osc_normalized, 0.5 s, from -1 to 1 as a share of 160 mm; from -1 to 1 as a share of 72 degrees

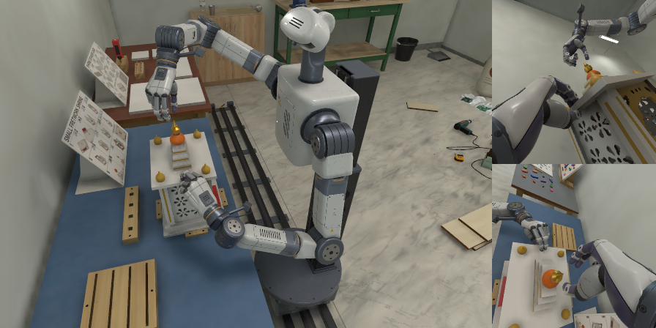R 504 -23 407, 0 0 -100, 50 87 0, 39, tips 15 20 124, 24 74 125, 6 74 125, -10 40 67, -22 39 59. L 488 109 231, 49 -83 -26, -13 23 -97, 7, tips 15 -39 124, 23 -61 124, 7 -61 124, -10 -41 57, -21 -40 52. Base. Camera 477 873 895, -18 -76 -63, -97 24 -1

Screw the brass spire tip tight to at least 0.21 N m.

[-0.043, 0.024, -0.206, 0.000, 0.000, 0.000, 0.19, 0.000, 0.000, 0.000, 0.000, 0.000, 0.000, 0.000, 0.000, 0.000, 0.000, 0.000, 0.000, 0.000, 0.000, 0.000, 0.000, 0.000, 0.000, 0.000, 0.000, 0.000, 1.00, 0.000, 0.000, 0.000, 0.007, -0.004, 0.001, 0.000, 0.000, 0.000, 0.002, -0.007, -0.001, -0.004, -0.009, -0.002, 0.000, 0.000, 0.000]
